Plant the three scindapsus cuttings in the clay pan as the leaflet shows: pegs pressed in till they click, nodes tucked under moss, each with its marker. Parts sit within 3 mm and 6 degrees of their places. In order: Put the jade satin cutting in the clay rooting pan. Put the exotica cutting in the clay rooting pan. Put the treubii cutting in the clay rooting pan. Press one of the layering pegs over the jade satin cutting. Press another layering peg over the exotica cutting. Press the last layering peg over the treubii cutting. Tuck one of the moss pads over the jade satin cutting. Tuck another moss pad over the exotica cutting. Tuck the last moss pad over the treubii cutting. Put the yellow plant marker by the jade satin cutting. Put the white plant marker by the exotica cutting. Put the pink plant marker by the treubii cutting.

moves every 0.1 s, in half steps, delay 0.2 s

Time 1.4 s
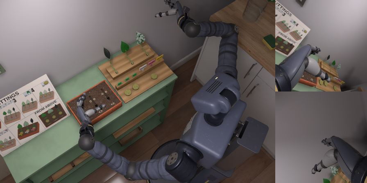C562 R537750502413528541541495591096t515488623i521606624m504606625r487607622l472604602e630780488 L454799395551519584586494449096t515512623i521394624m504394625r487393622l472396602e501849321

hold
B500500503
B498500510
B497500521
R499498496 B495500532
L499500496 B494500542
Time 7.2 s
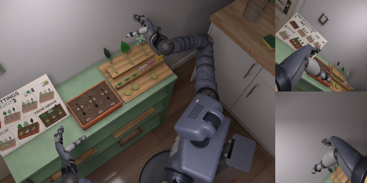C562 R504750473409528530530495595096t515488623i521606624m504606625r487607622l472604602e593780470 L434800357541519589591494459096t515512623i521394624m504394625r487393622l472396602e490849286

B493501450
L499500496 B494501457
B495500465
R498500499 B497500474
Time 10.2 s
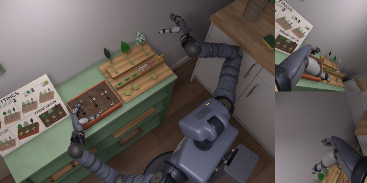C562 R543760484419528551552495585096t515488623i520606624m504595625r487601622l472603603e634790459 L448809388561519577579494439096t515512623i521394624m504394625r487393622l472396602e486858308

Rr501486460l503474456
Rr501498482l501496471
hold
Rr500500498
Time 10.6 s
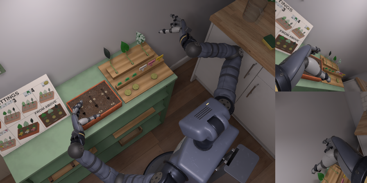C562 R543760484419528551552495585072t515488623i515605624m506544577r490540571l479538571e634790459 L448809388561519577579494439096t515512623i521394624m504394625r487393622l472396602e486858308

Rr500500499l500500498
hold
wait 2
R494516500499494496500t500502501i500494502
R484534501498488492500t500511502i500484502
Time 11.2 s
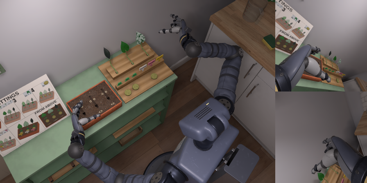C562 R543760484419528551552495585072t515488623i515605624m506544575r490540566l478539560e634790459 L448809388561519577579494439096t515512623i521394624m504394625r487393622l472396602e486858308

R476552503496480489500t500512501i500484501
R470566505495474485500t500513501i500488500
R466574504497472482500i500491499
R462578505496470480500i500488500
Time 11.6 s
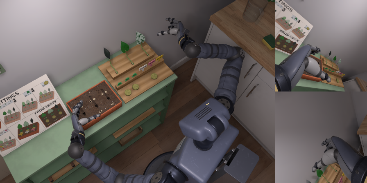C562 R540767484416533543544494590057t515495624i515591626m506544575r490540566l478539560e637791458 L448809388561519577579494439096t515512623i521394624m504394625r487393622l472396602e486858308

R462578505494470481500t500502498i500488500 L499500498
R461578503494470481500t500507499i500488500
R462578505494470481500t500510500i500488500
R462578505494470481500t500511500i500488500
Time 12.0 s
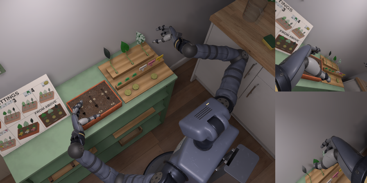C562 R531786484415548521520493598041t515504625i515577625m506544575r490540566l478539560e642795456 L448809388561519577579494439096t515512623i521394624m504394625r487393622l472396602e486858308

R462580505496470480500t500511500i500495500
R459578504497470482500t500510500i500496500
R461574503495472483500t500511500
R466568504495474485500t500511500e474506510
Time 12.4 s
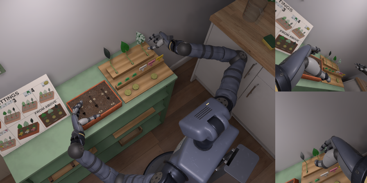C562 R522804485421561500496495600022t515517625i515566625m506543575r490540566l478539560e639798457 L448809388561519577579494439096t515512623i521394624m504394625r487393622l472396602e486858308

R474552504496480489500t500507499i501491498m500500499r500500499l500501499
R484532503498488492500t500503500i500499500r500501500l501500500
R492516500t500506499i500495499r500501500
R498504499499498498500t500501500i499504501r500500501
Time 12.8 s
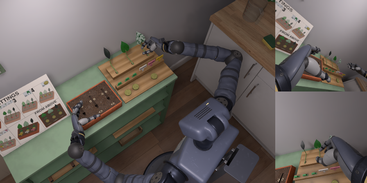C562 R516817485429568485478500598009t515528624i516561625m506543574r490540566l478539559e635799458 L448809388561519577579494439096t515512623i521394624m504394625r487393622l472396602e486858308

hold
Rm500500501
hold
hold
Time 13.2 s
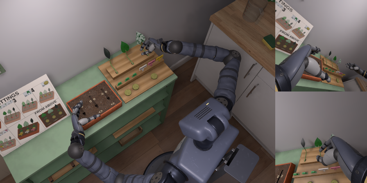C562 R515819485430569483477500597008t515530624i515562625m506543574r490540566l479539560e634799459 L448809388561519577579494439096t515512623i521394624m504394625r487393622l472396602e485858308

R499516509499504502500 L495500483
R494536521497506505500 L489500464
R481554535494510506500 L484500446
R473566548490512509500 L480500435
R466576559489514512500 L478500429
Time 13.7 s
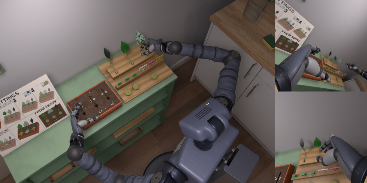C562 R515822487428568484479501598009t515530624i515563626m506543575r490540566l479539560e634800459 L446809384561519577579495439096t515512623i521394624m504394625r487393622l472396602e485859306

R463576564489516512500 L478500429
R462570562488516510500 L478498429
R467560556490514509500 L478500429e493496469
R475544541494512508500e461520503 L479500431
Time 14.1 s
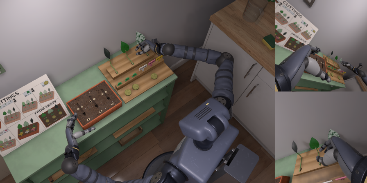C562 R507838499422561486488508599009t515530624i515563626m506544575r490540566l479539560e626808460 L442809369561519577579495439096t515512623i521394624m504394625r487393622l472396602e483858297

R483528528495508506500e473512502 L480500435
R492510515 L484500446
L491500463
R500500500 L495498483
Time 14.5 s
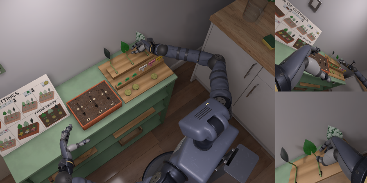C562 R501848509417555489496514599009t515530624i515563626m506544575r490540566l479539560e617813461 L437809353561518577579494439096t515512623i521394624m504394625r487393622l472396602e482857289

L498500494
hold
hold
hold
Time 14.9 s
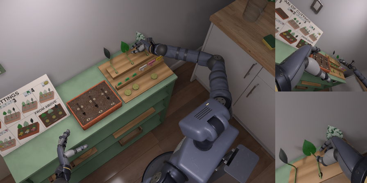C562 R501848509417555489496514599009t515530624i515563626m506544575r490540566l479539560e617813461 L436809349561519577579495439096t515512623i521394624m504394625r487393622l472396602e481857288

R487508498
R472516496500502500500
R467520495
R469520495
R474518496
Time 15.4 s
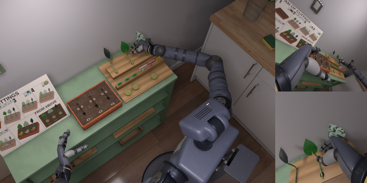C562 R498850509417555489496514599009t515530624i515563626m506544575r490540566l479539560e614815461 L436809349561519577579495439096t515512623i521394624m504394625r487393622l472396602e481857288

R480514496
R489508499
hold
R499500498
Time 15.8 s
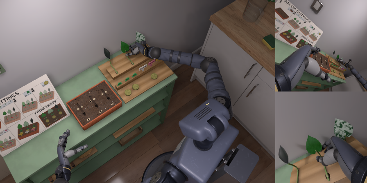C562 R492854508417555490497514599009t515530624i515563626m506544575r490540566l479539560e608818460 L436809349561519577579494439096t515512623i521394624m504394625r487393622l472396602e481857288

R499500498t500504500i501495500
Rt500505500
Ri501494500
Rt499504500i500494500
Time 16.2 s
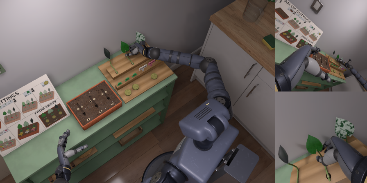C562 R492854508417555490497513599004t515532624i516560626m506543575r490540566l479539560e607818460 L436809349561519577579494439096t515512623i521394624m504394625r487393622l472396602e481857288

Rt499504500i500495500
Ri501494499
Rt500504500
Rt500501499i500497499
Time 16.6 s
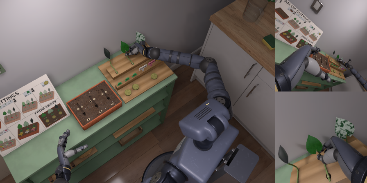C562 R492854508417555490497513599000t515536624i516554626m506543575r490540566l479539560e607818460 L436809349561519577579494439096t515512623i521394624m504394625r487393622l472396602e481857288

Rt501506498i501494498m500500498r500500498l500501498
Rt501508497i501492497m500500497r500500497l500500497
Rm500500497
Rt501507498m500500497r500500497l501500497
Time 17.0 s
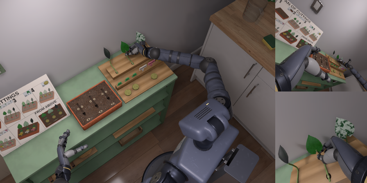C562 R492854508417555490497513599000t515537624i517553625m506544573r490540565l479539558e607818460 L436809349561519577579494439096t515512623i521394624m504394625r487393622l472396602e481857288

Rm500500497r500500497
Rm500500497l501501497
Rm500500497r500500497
R500496500
R500482500m500500497r500501497l500500498
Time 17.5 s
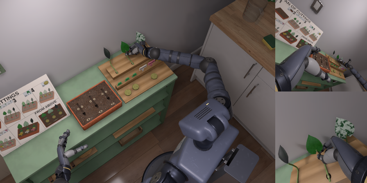C562 R492854508417555490497513599000t515537624i516553625m506544569r490540561l479540555e607818460 L436809349561519577579494439096t515512623i521394624m504394625r487393622l472396602e481857288

R500464500
R500450500m500500497l500501498
R499446498
R488454483m500501498r499501499l500501499e495478506
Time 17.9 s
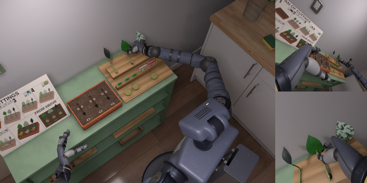C562 R491849508417555490497513599000t515537624i517553625m506544566r491541558l479540553e608817461 L436809349561519577579494439096t515512623i521394624m504394625r487393622l472396602e481857288

R472462465498500499500t502505499i501496499l500501500
R453470443t501504499i500497499m500500501r499501501l500500501 L500500500
R440474426499500498500m500500503r500500502l500500502
R435478417499500498500m500499503l500499502
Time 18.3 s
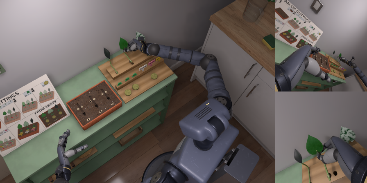C562 R486839501418556489497514599000t515537624i517553626m506545564r490542557l479541552e604813462 L436809349561519577579494439096t515512623i521394624m504394625r487393622l472396602e481857288

R434480415499500496500r500500502e438500494
R433486416e434498491
R433490416499500498500e429500486
R433496416499500498500
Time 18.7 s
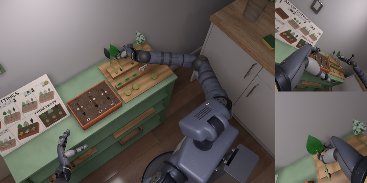C562 R473835485419557489497515599000t515537624i516553625m506544567r490542560l478540554e595814461 L436809349561519577579494439096t515512623i521394624m504394625r487393622l472396602e481857288

R434498415499500496500
R434498414
R432498414498500499500e421500466
R433502416498502499500e421496461
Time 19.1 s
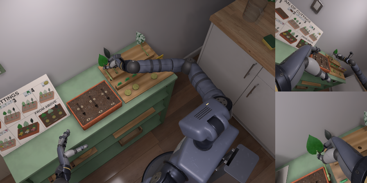C562 R459835466420559489498516599000t515537624i516553625m506544567r490542560l478540554e579815456 L436809349561519577579494439096t515512623i521394624m504394625r487393622l472396602e481857288

R434504415499502498500e421496455
R434508414499500498500e423500448
R434510415499500498500e424498442
R434514415499500496500e428498436
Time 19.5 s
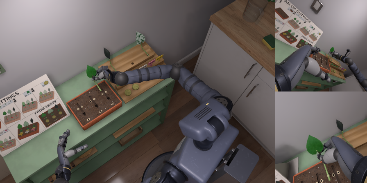C562 R442835445421560489499517599000t515537624i516553625m506544567r490542560l478540554e557815445 L436809349561519577579494439096t515512623i521394624m504394625r487393622l472396602e481856288

R435516417e431498431
R441520424499500498500e439498431
R449518434e447488437
R464514450499500498500t502505499i501495499e461478453
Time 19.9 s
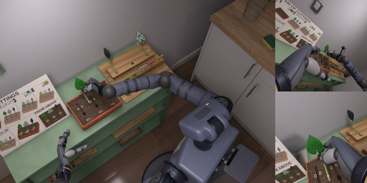C562 R428839427422562488499518598000t515537624i516553625m506544567r490542560l478540554e542814430 L436809349561519577579494439096t515512623i521394624m504394625r487393622l472396602e481857288

R477508467t502506498i501494498r500500499e474476470
R490504486t502507498i501493498m500501499l501501499e488486487
R497500497m500501498r500501498
hold
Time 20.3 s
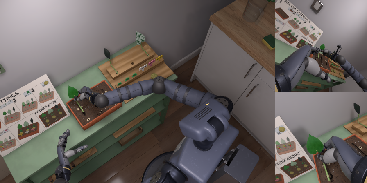C562 R422841420423562488499518598000t515537624i516553626m506544567r490542560l478540554e536810423 L436809349561519577579494439096t515512623i521394624m504394625r487393622l472396602e481857288

Rt501505499i501495499r500500499
Ri501496499m500499501r500499501l500499501
Rt501504499m500499502
hold
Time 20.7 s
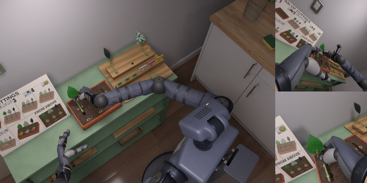C562 R422841420423562488499518598000t515537624i517553626m506544565r490542559l479541553e536810423 L436809349561519577579494439096t515512623i521394624m504394625r487393622l472396602e481857288

hold
R502514501503502497500
R502526501505502494500t502507498i500499499m500500501r500500501l501500501
R500530500505500496500
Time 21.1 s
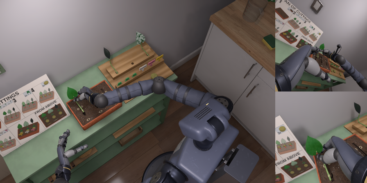C562 R422843420423563489500517599000t515535625i517551625m506544567r490541560l478540554e536810422 L436809349561519577579494439096t515512623i521394624m504394625r487393622l472396602e481857288

R499528498
R502524499
R502520499
R500514500
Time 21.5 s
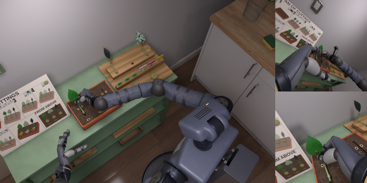C562 R422848420424564490500515599000t515535625i517551625m506544568r490541561l479540555e536813421 L436809349561519577579494439096t515512623i521394624m504394625r487393622l472396602e481857288

hold
hold
hold
hold
hold
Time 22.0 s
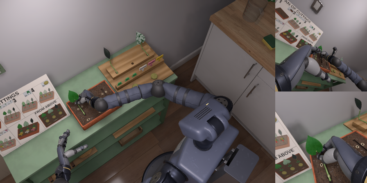C562 R422851420424564490500515599000t515535625i517551625m506544568r490541561l479540555e536814420 L436809349561519577579494439096t515512623i521394624m504394625r487393622l472396602e481857288

R501504502496500501500
R503510503492500502500
R503514503492498502500
R501512504492498502500
hold
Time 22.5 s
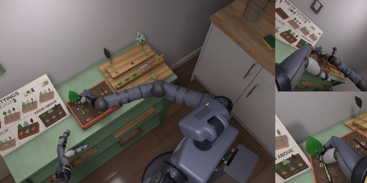C562 R422852420423563488500518598000t515535625i517551625m506544568r490541561l479540555e537816421 L436809349561519577579494439096t515512623i521394624m504394625r487393622l472396602e481857288

Rt501505499
Rt500502500i500499500
Rt500499500i500501500
Rt500498500i499503501
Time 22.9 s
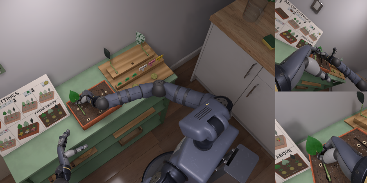C562 R422853421423562486499521598000t515535625i517551625m506544568r490541561l479540555e537816422 L436809349561519577579494439096t515512623i521394624m504394625r487393622l472396602e481857288

Rt500497499i499504501
Rt500496499i499506501
Rt501492499i499514500m500500503r500500502l500500502
R502500499t501495500i499512500m500500504
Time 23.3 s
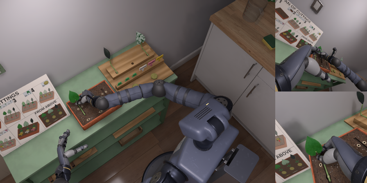C562 R422853421423562486499521598001t515532625i516553626m506544568r490541561l479540555e537816422 L436809349561519577579494439096t515512623i521394624m504394625r487393622l472396602e481857288

Rt501500500i499509499m500500505
Rt500503500i500503499m500500502r500500502l500500502
R500500500i500500499m500500502r500500502
Rl500500502
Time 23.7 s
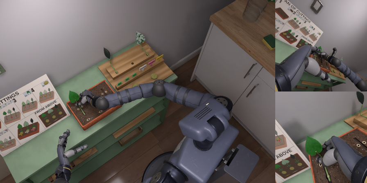C562 R422853420423562486499521598011t515528624i515565626m506544572r490541563l479540557e537816422 L436809349561519577579494439096t515512623i521394624m504394625r487393622l472396602e481857288

Rr500500502
Rr500499501l500499501
Rr500499501
Rr500499501
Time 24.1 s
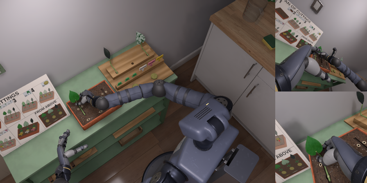C562 R422853420423562486499521598009t515530624i516564625m506544574r490541565l478540559e537816422 L436809349561519577579494439096t515512623i521394624m504394625r487393622l472396602e481857288

hold
hold
hold
hold
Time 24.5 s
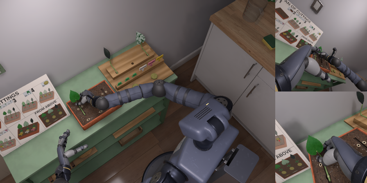C562 R422853420423562486499521598009t515530624i516564625m506544574r490540566l478539559e537816422 L436809349561519577579494439096t515512623i521394624m504394625r487393622l472396602e481857288

hold
hold
hold
hold
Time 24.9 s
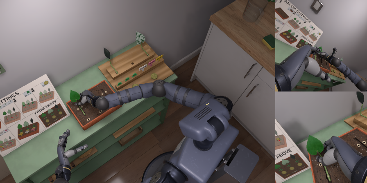C562 R422853420423562486499521598009t515530624i516564625m506544574r490540566l478539559e537816422 L436809349561519577579494439096t515512623i521394624m504394625r487393622l472396602e481857288

hold
hold
hold
hold
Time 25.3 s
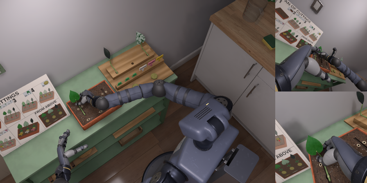C562 R422853420423562486499521598009t515530624i516564625m506544574r490540566l478539559e537816422 L436809349561519577579494439096t515512623i521394624m504394625r487393622l472396602e481857288

hold
hold
hold
hold
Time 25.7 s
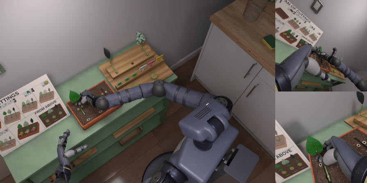C562 R422853420423562486499521598009t515530624i516564625m506544574r490540566l478539559e537816422 L436809349561519577579494439096t515512623i521394624m504394625r487393622l472396602e481857288

hold
hold
hold
hold
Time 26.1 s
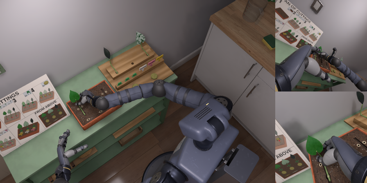C562 R422853420423562486499521598009t515530624i516564625m506544574r490540566l478539559e537816422 L436809349561519577579494439096t515512623i521394624m504394625r487393622l472396602e481857288

R516490504e510494520
R533480507e522492539
R543474510e531494547
R548474513e536496548
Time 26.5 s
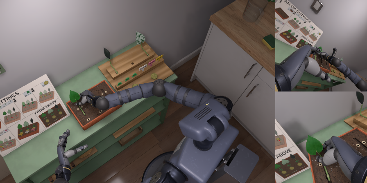C562 R424852421423562486499521598009t515530624i516564625m506544574r490540566l478539559e540815426 L436809349561518577579494439096t515512623i521394624m504394625r487393622l472396602e481856288

R550482527e543498552
R553490544501500502500e550502556
R563498562e565506562
R573500574501498502500e579504566
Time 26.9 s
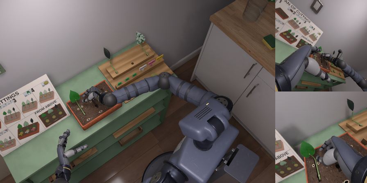C562 R434847424423562486499521598009t515530624i516564625m506544574r490540566l478539559e546815434 L436809349561519577579495439096t515512623i521394624m504394625r487393622l472396602e481856288

R576502579501498502500e586502564
R576502579501500502500e588500557
R575502580502500501500e590498550
R575500580503498503500e591496543
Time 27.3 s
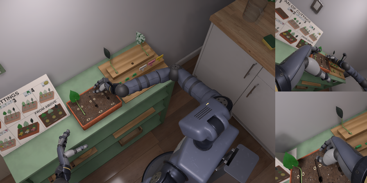C562 R449847439422561486498520598009t515530624i516564625m506544574r490540566l478539559e562816448 L436809349561519577579494439096t515512623i521394624m504394625r487393622l472396602e481856288

R576500579e593494536
R576502579501500502500e593492530
R576500579501500502500e591488524
R576502579501500502500e589486519
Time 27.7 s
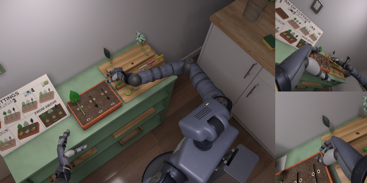C562 R466848457421560487497518598009t515530624i516564625m506544574r490540566l478539559e582815457 L436809349561519577579494439096t515512623i521394624m504394625r487393622l472396602e481856288

R575500580501500502500e586482514
R575502580502500501500
R576500579502500501500
R576500579501500504500
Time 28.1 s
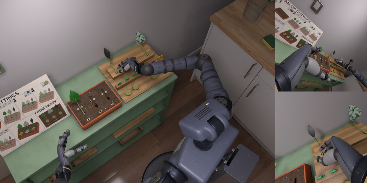C562 R484848476420559487497517598009t515530624i516564625m506544574r490540566l478539559e606811462 L436809349561519577579494439096t515512623i521394624m504394625r487393622l472396602e481857288

R576500579e572476497
R576502579501498502500
R576500579502498501500
R576502579502500501500
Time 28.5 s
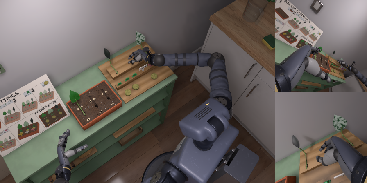C562 R501848494419557488497516599009t515530624i516564625m506544574r490540566l478539559e621807461 L436809349561519577579495439096t515512623i521394624m504394625r487393622l472396602e481857288

R576502579
R573502580501500502500
R559500576501500504500
R544500570e501486502
